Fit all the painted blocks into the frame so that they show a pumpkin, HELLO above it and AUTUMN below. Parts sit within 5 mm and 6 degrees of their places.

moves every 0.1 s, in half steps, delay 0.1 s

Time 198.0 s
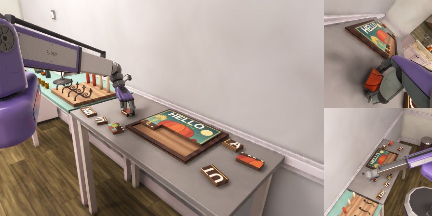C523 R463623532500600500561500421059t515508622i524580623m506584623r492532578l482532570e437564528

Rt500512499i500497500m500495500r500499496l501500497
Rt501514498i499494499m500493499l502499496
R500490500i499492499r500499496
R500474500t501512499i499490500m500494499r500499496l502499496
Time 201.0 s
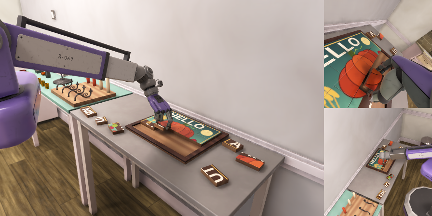C523 R508614482500600500569500427054t515511622i524580623m506581623r492528565l483531557e472556480

hold
R502510496507500507500
R504522493514502514500
R504526490522502520500
R504518493522502520500
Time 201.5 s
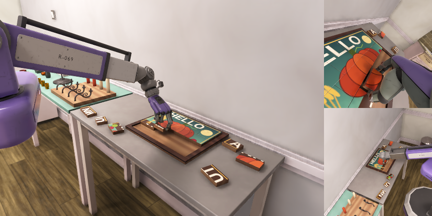C523 R508617481494600505568508427054t515511622i524580623m506581623r492528565l483531557e476556476

R506510497517500515500
R506504500t501509499i500493500m500496500
R504502502t500503500i500498500m500499500r500500499
Rt500499500i500501500m500501500r500500501
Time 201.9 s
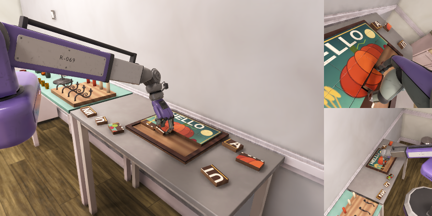C523 R509620481486598515567520428055t515511622i524581623m506581623r492528565l483531557e479556473

Rr499500500
Rt500499500i500501500m500501500r500500499
Rt500499500i500501500m500501500r500500499
Rt500497500i500503500m500503500
Rt500496500i500503500m500503500
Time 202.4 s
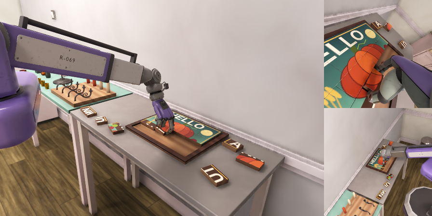C523 R509620482486598515567520428059t515509623i524583623m506583623r492528565l483531557e479556473

Rt500497500m500504500r500500502l500500502
Rt500500499i500502500r500500505l499501505
Rr499502509l500500505
Rl500501509
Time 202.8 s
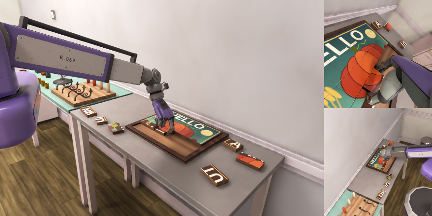C523 R509620482486598515567520428065t515507622i524586623m506587623r492528568l482531560e479556473

Ri500501500r499502507l500501507
Rl499501506
R499498499r500501503
R493498504
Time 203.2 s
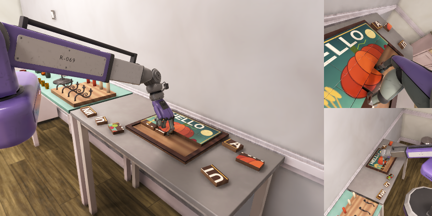C523 R509620482486598515567520428065t515507622i524587623m506587623r491531577l482532568e479556473

R487498510l500500503
R490498510
Rl500500501
R503496494l500500501
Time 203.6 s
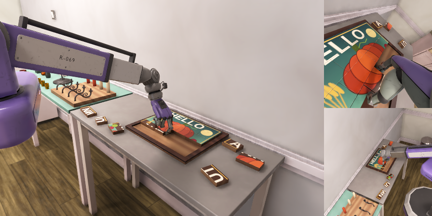C523 R507620483486598514567520428065t515507622i524587623m506587623r491531578l482532570e478556475

R507494490
R507496490
hold
hold
